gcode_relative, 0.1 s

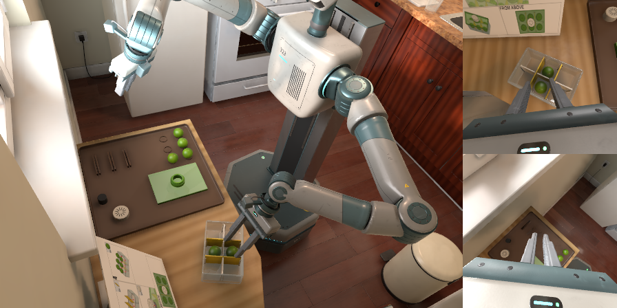R 707 -119 364, 18 -39 -90, -90 -44 1, 17. L 595 374 76, 49 -1 -87, -1 -100 0, 50. Base. Camera 945 699 1041, -43 -50 -75, -83 55 11

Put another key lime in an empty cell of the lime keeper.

G4 P0
